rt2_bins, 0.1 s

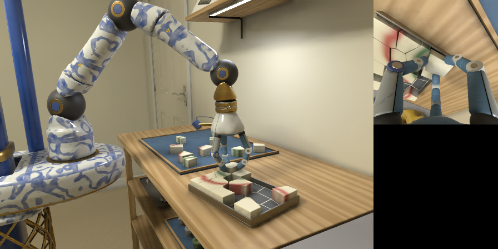R 457 -319 51, 3 -4 -100, 97 22 2, 37, tips 0 -25 146, 24 14 146, -24 14 146. Base. Camera 64 -911 310, 40 89 -19, 91 -42 -4

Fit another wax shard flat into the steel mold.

0 128 128 128 128 128 128 214 128 128 128 128 128 128 128 128 128 128 128 128
